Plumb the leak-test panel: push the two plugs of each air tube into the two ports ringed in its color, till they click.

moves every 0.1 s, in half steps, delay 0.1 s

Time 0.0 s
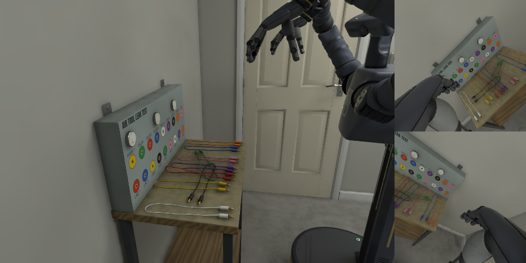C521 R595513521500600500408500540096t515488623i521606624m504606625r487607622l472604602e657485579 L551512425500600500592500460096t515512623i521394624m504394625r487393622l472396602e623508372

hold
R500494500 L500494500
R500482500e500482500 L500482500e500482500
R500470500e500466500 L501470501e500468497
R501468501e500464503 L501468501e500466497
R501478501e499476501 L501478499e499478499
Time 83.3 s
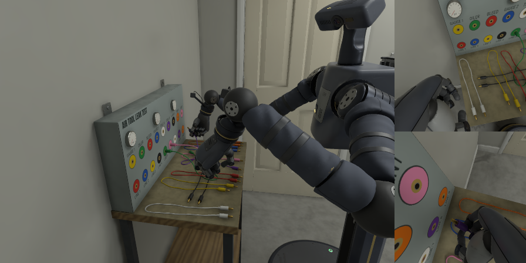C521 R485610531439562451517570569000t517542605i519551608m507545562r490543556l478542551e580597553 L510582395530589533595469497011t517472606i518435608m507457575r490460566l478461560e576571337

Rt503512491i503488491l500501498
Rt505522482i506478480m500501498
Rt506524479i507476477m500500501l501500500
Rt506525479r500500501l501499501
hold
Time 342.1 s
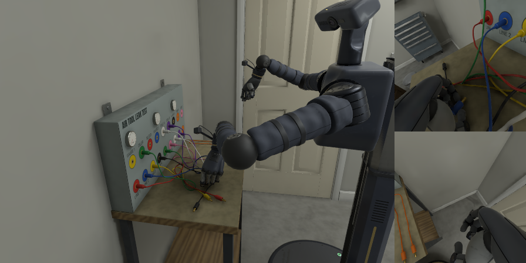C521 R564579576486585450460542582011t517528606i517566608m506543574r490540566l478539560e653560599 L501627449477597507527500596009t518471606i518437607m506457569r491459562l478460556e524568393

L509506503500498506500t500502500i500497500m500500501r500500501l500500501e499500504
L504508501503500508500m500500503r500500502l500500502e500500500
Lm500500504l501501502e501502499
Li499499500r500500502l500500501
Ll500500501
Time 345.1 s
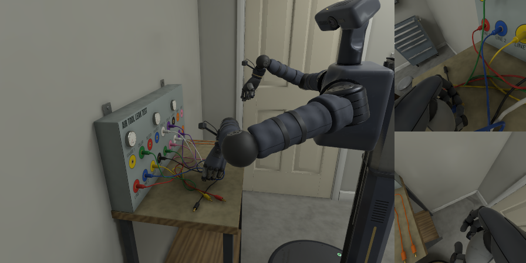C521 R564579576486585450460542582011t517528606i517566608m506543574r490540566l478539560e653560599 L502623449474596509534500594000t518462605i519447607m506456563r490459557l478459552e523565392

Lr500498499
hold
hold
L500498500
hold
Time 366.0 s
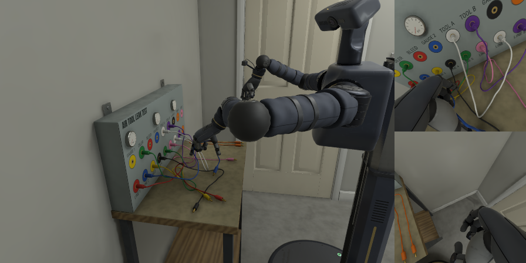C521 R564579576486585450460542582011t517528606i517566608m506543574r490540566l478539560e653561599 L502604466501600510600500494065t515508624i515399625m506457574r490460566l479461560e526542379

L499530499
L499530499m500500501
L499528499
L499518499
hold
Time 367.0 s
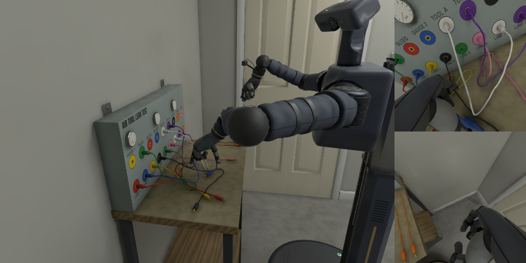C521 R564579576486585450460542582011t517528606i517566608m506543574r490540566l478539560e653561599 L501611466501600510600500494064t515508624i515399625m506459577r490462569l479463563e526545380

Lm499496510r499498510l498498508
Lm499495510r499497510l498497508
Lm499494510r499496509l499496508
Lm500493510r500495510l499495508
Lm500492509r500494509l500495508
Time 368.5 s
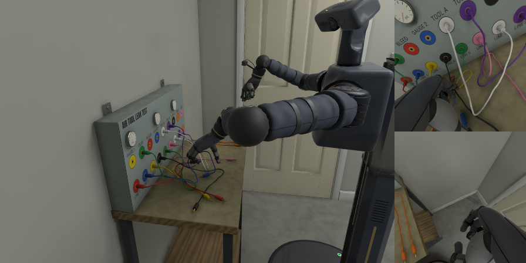C521 R564579576486585450460542582011t517528606i517566608m506543574r490540566l478539560e653561599 L501611466501600510600500494085t515508624i516398625m505417615r488426608l476436595e526545380

L501466496m500493503r500495504l500497503
L501454490m500495503r500496503l500497503
L505442477500502500500m500495503r500496503l500497503
L508434463503504500500m500495503r500495503l500497503e529474450
L511438449503506500500m500495502l500497503e540478436
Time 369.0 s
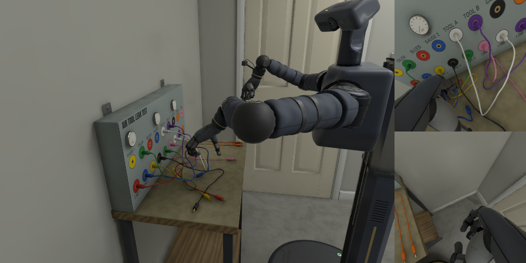C521 R564579576486585450460542582011t517528606i517566608m506543574r490540566l478539560e653561599 L502597461501599511600500492090t515508624i516399625m504407620r488418614l476431600e530540373

L515450439503508500500m500495502r500495503l500496502e550492429
L513464440504508499500m500495502r500495503l500496502e554498430
L511476452504506499500m500495502r500495502l500495502e547506443
L508488469m500495502r500495502l500496502e531506466
L504498487500502500500m500495502r500495502l500496502
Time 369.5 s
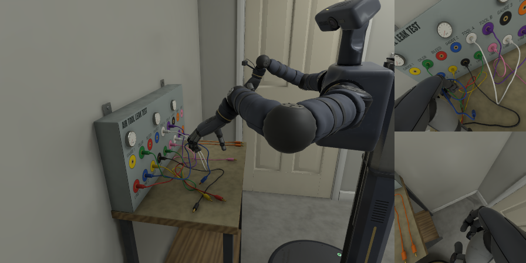C521 R564579576486585450460542582011t517528606i517566608m506543574r490540566l478539560e653561599 L506589448502599514599500487094t515508624i516398625m504399623r488411618l476425603e542540357

L499500499m500495501r500495502l500496502
Lm500495501r500494501l500496501
Lm500495501r500494501l499495501
Lr500494501l499495501
Lr500495501l499495501
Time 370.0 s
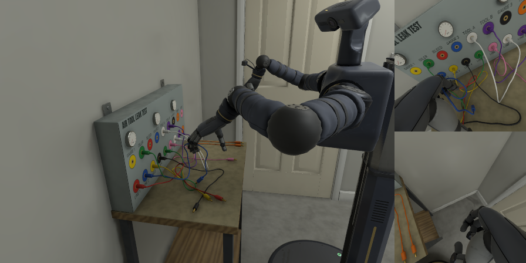C521 R564579576486585450460542582011t517528606i517566608m506543574r490540566l478539560e653561599 L505589447502599514599500486096t515508624i515399625m504390625r488402620l475418606e542540357

Lr500494501l500495500
Lr500494500l500495500
Lr500494500l500495500
Lr500493499l499496500
Ll499496500
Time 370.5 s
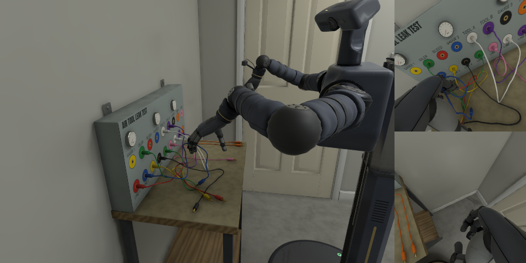C521 R564579576486585450460542582011t517528606i517566608m506543574r490540566l478539560e653561599 L505589447502599514599500486096t515508624i515399625m504390625r488394621l475410606e542540357

Ll499496500
Lr500498500l499496499
Ll499495499
Lm500488497r500508501l499513503
Lm500483494r500517504l497516504
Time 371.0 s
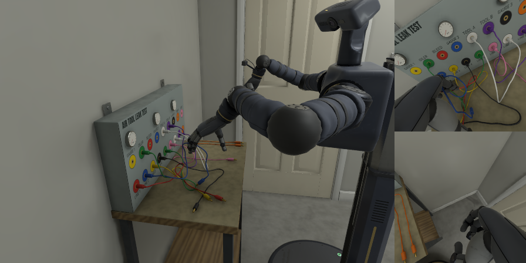C521 R564579576486585450460542582011t517528606i517566608m506543574r490540566l478539560e653561599 L505589447502599514599500486096t515508624i515399625m504388625r487392621l473406606e542540357

Lm500483493r498518503l497516504
Lm500483491r496518502l498516501
Lm500484490r498518500l500516500
Lm500487492r500518499l502515499
Lm500491494r502517498l504514498
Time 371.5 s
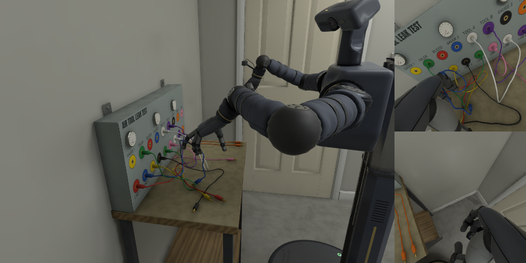C521 R564579576486585450460542582011t517528606i517566608m506543574r490540566l478539560e653561599 L505589447502599514599500486096t515508624i515399625m504360612r484421624l470434609e542540357

Lm500494496r502517497l505513496
Lm500495497r502516495l505513496
Lm500495497r502516494l505512495
Lm500496497r502515493l504512494
Lm500495496r502514492l504511493
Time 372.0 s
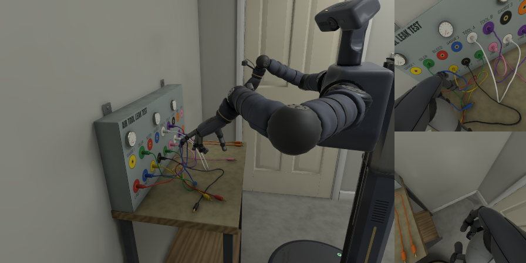C521 R564579576486585450460542582011t517528606i517566608m506543574r490540566l478539560e653561599 L505589447502599514599500486096t515508624i515399625m504351606r488447617l478454603e542540357

Lm500495496r502513491l504511492
Lr502513490l504510491
Lr502512490l504509491
Lr501511489l503507491
Lr501510488l502505492
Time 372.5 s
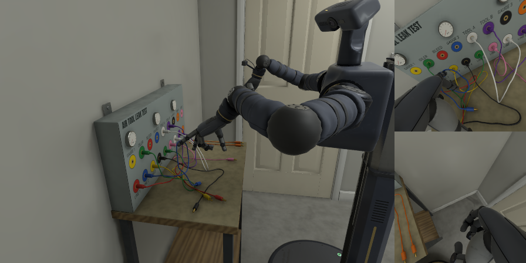C521 R564579576486585450460542582011t517528606i517566608m506543574r490540566l478539560e653561599 L505589447502599514599500486096t515508624i515399625m504347602r491467601l484470589e542540357

L506502497r501509488l501503494
L517506491503506500500r501507488l500501495
L529512484506512500500r501505490l500500496
L542518477507516498500r501503492l500500496
L549522473507518498500r500501493l500499496
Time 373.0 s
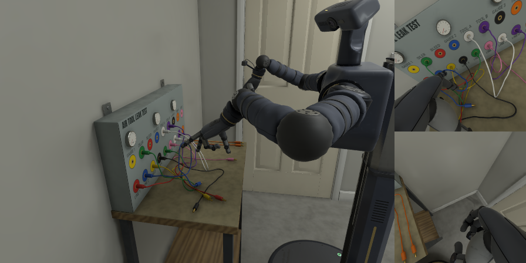C521 R564579576486585450460542582011t517528606i517566608m506543574r490540566l478539560e653561599 L511591444504599517598500479096t515508624i515399625m504346602r492476587l484473578e549543351

L548522474507518498500r500500494l500499496
L538516481504514499500r500500494l500499496
L520508491r500500494l500499496
L504504499501502499500r500499495l500499496
Lr500499495l500499496
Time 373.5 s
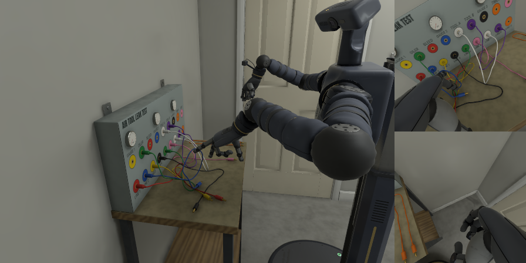C521 R564579576486585450460542582011t517528606i517566608m506543574r490540566l478539560e653561599 L519595441506598520595500469096t515508624i515399625m504346602r492476579l484472571e559546344

Lr500498495l500499496
Lr499498495l500499496
Lr499498496l499499496
Lr499498496l499498496
Lt500498500i500502500m500513511r499491494l498493495
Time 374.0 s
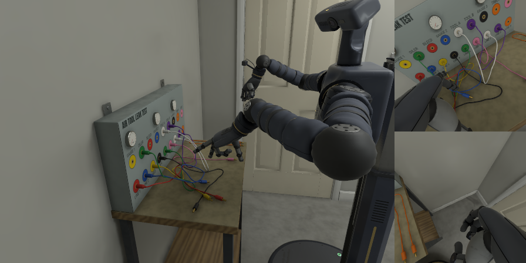C521 R564579576486585450460542582011t517528606i517566608m506543574r490540566l478539560e653561599 L519595441506598520595500469096t515508624i515399625m504346602r492474572l482470564e559546344

L490502502499508501500t500489500i500510500m499566523r498486494l497491495
L477504503496518501500t500489499i500511499m501601495r499488496
L472504503496522501500t500490496i500511494m502590457
L470504505496522501500t500491490i500511484
L470506505497524503500t501489483i499510483
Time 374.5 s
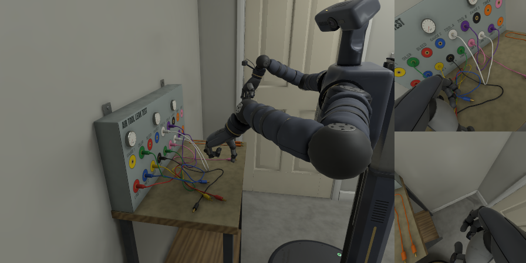C521 R564579576486585450460542582011t517528606i517566608m506543574r490540566l478539560e653561599 L514596441508598516589500455043t515493621i516416619m505455582r490460566l479461559e557546345

L470506505497524503500t501491486i501509488
L472504503497522503500t501489491i501510496
L472504503497522503500t501489497i501511500
L472506503496522504500t501489499i500505500
L472506506496524504500t501492500i501505500
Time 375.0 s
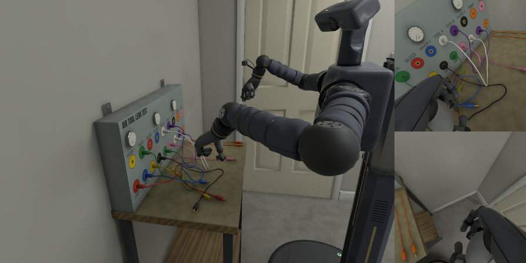C521 R564579576486585450460542582011t517528606i517566608m506543574r490540566l478539560e653561599 L506597442508599511577500437017t517476607i517432608m506457575r490460566l479461559e553545347

L472504506497524503500t500500499i501504498m500500499r500500499
L470504505497522503500t499506500i500502500r499500500
L472504503497522503500t500500499i500501500
L472504503497524503500t501497500r500500501e483492514
L472506506497524506500t501496500m500500501e480490517
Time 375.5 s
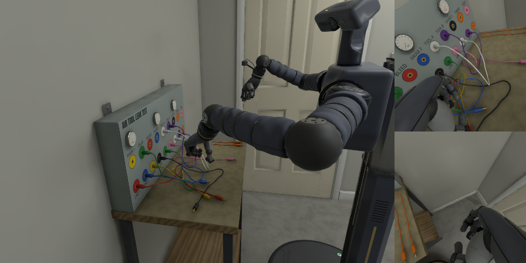C521 R564579576486585450460542582011t517528606i517566608m506543574r490540566l478539560e653561599 L498599443508599506561500421014t517474606i518434608m506457574r490460566l479461559e548544351

L473506505497522506500t500497499i501504498m501500500r501500500
L483520503499514501500t501490496i502511495m500500498r500500497l500499498
L493536502500506500500t500499500i500501500m500499500r499500500l500500501
L499550499i499496502m500500501r500500501l500500501
L501552499
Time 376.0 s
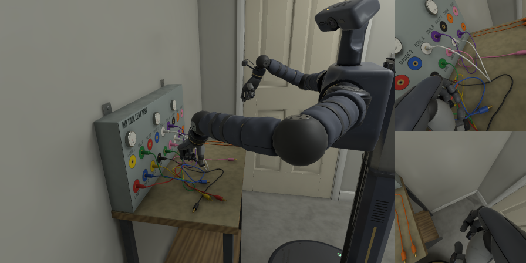C521 R564579576486585450460542582011t517528606i517566608m506543574r490540566l478539560e653561599 L494606444507600504552500414008t518470605i518438607m506456574r490460566l478461559e544545354

L501548499
L500538500
L500522500
L500508500
hold
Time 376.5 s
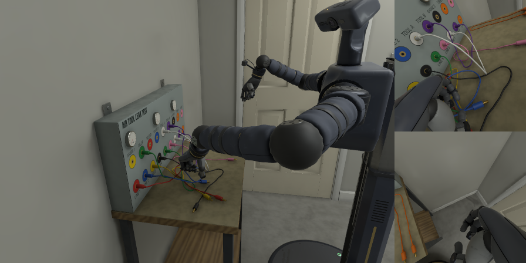C521 R564579576486585450460542582011t517528606i517566608m506543574r490540566l478539560e653561599 L494615444507600504552500414011t518472606i518435608m506457574r490460566l479461560e543547355

hold
L509506503
L516512507
L521520510500500497500
L523526511
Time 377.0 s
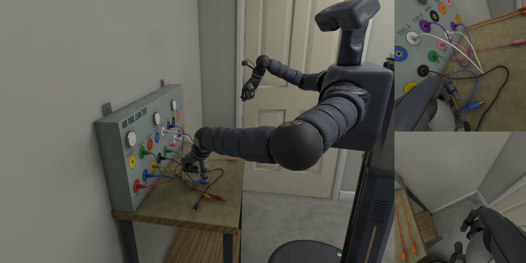C521 R564579576486585450460542582011t517528606i517566608m506543574r490540566l478539560e653561599 L497617445507600504552500414011t518472606i518435608m506457574r490460566l479461560e543548355

L517530508501500499500
L509532503
L503526500
L501520499
L500516500
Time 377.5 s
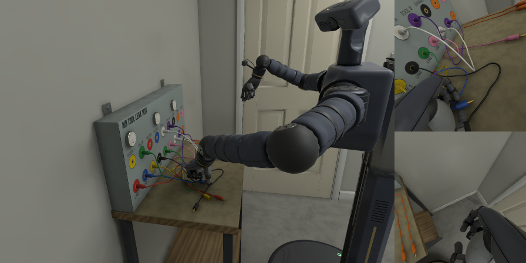C521 R564579576486585450460542582011t517528606i517566608m506543574r490540566l478539560e653561599 L499625446508600505552500414011t518472606i518435608m506457574r490460566l479461560e542550356

L500512500
L497506503
L493500504
Le493494507
hold
